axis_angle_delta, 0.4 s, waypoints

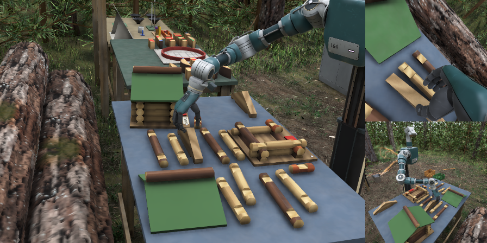R 558 -256 119, -27 2 -96, 96 -9 -28, 45, tips 15 17 125, 21 77 125, 4 77 125, -13 77 122, -27 79 109. Base. Camera 1328 998 789, -46 -79 -41, -87 49 4

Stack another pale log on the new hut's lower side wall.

position: 4.0 -2.4 -4.4; rotation: 0.00 0.18 -0.98 10.6; gripper: 4.5; thumb: 0.0 0.0 0.0; index: 0.0 0.0 0.0; middle: 0.0 0.0 0.0; ring: 0.0 0.0 0.0; little: 0.0 0.0 0.0
